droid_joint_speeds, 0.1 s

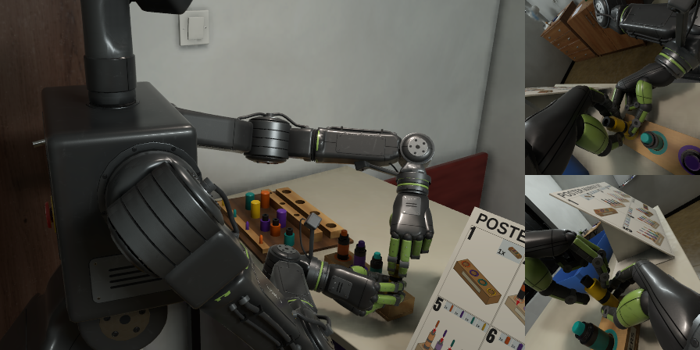R joints 36 -6 -78 71 138 103 -3, 529 27 823, 95 12 -28, 12 -99 0, 17, tips 16 30 124, 24 62 126, 5 62 125, -10 43 56, -22 42 51. L joints 74 9 -70 44 103 -91 -92, 535 30 864, 0 0 -100, 56 83 0, 26, tips 15 -26 124, 25 -66 125, 6 -68 125, -10 -42 56, -22 -42 51. Torso joints 392. Base. Camera -63 -747 1405, 35 87 -36, 93 -37 2

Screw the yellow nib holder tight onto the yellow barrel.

[0.00, 0.01, 0.00, 0.03, 0.00, 0.01, -0.01, 0.98, 0.000, 0.000, 0.000, 0.000, 0.000, 0.000, 0.000, 0.000, 0.000, 0.000, 0.000, 0.000, 0.000, 0.000, 0.000, -0.25, 0.70, 0.00, 1.35, -0.39, 1.15, 2.09, 0.70, 0.000, 0.000, 0.000, -0.002, -0.013, 0.000, 0.000, 0.000, 0.000, 0.002, 0.005, 0.017, -0.004, 0.005, 0.011, -0.006, 0.000, 0.000, 0.00]
